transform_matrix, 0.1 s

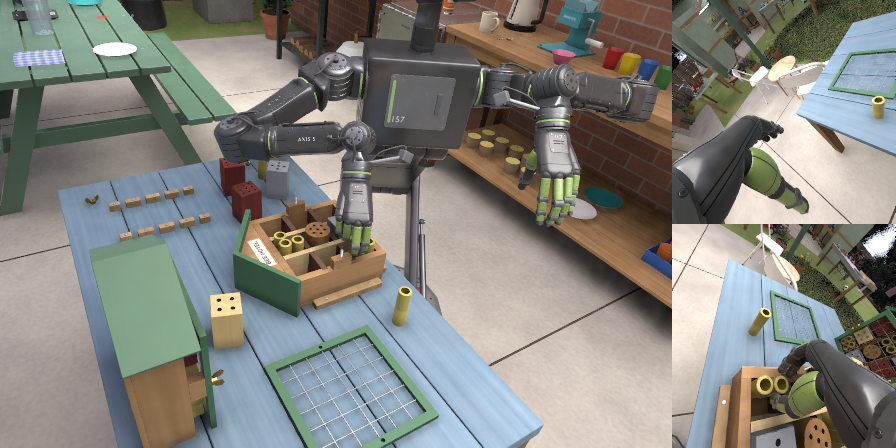R 454 -157 107, -4 2 -100, 100 -3 -4, 32, tips 15 24 125, 22 70 124, 4 71 124, -10 40 67, -22 39 60. L 501 163 266, 0 0 -100, -100 0 0, 96, tips 15 12 123, 21 -106 124, 4 -106 125, -13 -107 122, -28 -104 102. Base. Camera 1280 -285 771, -80 7 -60, 3 100 8
right matrix: 0.033 0.999 -0.037 0.454 0.999 -0.033 0.024 -0.157 0.023 -0.038 -0.999 0.107; gripper: 0.032; thumb: 0.015 0.024 0.125; index: 0.022 0.070 0.124; middle: 0.004 0.071 0.124; ring: -0.010 0.040 0.067; little: -0.022 0.039 0.060
left matrix: 0.000 -1.000 -0.003 0.501 -1.000 0.000 -0.001 0.163 0.001 0.003 -1.000 0.266; gripper: 0.096; thumb: 0.015 0.012 0.123; index: 0.021 -0.106 0.124; middle: 0.004 -0.106 0.125; ring: -0.013 -0.107 0.122; little: -0.028 -0.104 0.102
base: 0.000 0.000 0.000

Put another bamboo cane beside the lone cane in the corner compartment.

right matrix: 0.084 0.996 -0.035 0.445 0.996 -0.084 0.022 -0.184 0.019 -0.037 -0.999 0.141; thumb: 0.015 0.023 0.125; index: 0.022 0.067 0.124; middle: 0.004 0.072 0.125; little: -0.021 0.039 0.059
left matrix: 0.000 -1.000 -0.003 0.501 -1.000 0.000 0.000 0.163 0.000 0.003 -1.000 0.267
